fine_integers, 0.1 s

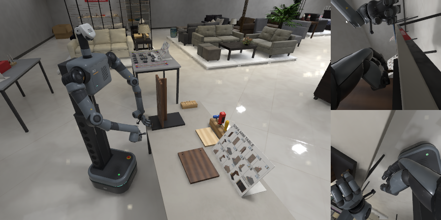R 364 47 744, -33 94 -5, 8 -3 -100, 12, tips 17 32 124, 25 61 125, 6 61 125, -14 62 121. L 455 166 764, 95 11 -30, -22 90 -37, 0, tips 17 -36 107, 25 -54 109, 6 -44 68, -13 -41 60. Base. Camera 929 -1043 1799, -23 80 -56, 96 26 -1
36380,4702,74415,-15954,-3232,2048,1245,1681,3231,12373,2481,6147,12481,560,6103,12457,-1391,6194,12091,45513,16642,76393,-4785,18180,-1895,0,1685,-3585,10738,2452,-5362,10899,560,-4403,6765,-1334,-4133,6027,0,0,0

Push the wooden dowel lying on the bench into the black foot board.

36387,4687,74428,-15955,-3231,2049,1248,1707,3242,12390,2492,6163,12486,560,6085,12460,-1419,6201,12092,45511,16621,76263,-4789,18192,-1893,57,1729,-3787,10640,2452,-5151,10789,560,-4403,6721,-1347,-4130,6036,-1,0,2
